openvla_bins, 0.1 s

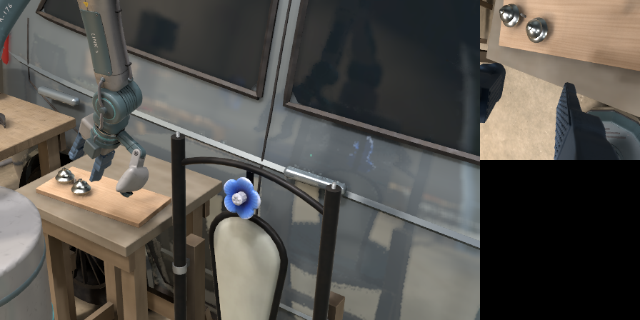R -327 30 1529, -34 60 72, 71 67 -23, 54. Base. Camera 1623, 3 -89 -46

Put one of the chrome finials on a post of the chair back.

117 124 138 131 104 101 154 128 128 128
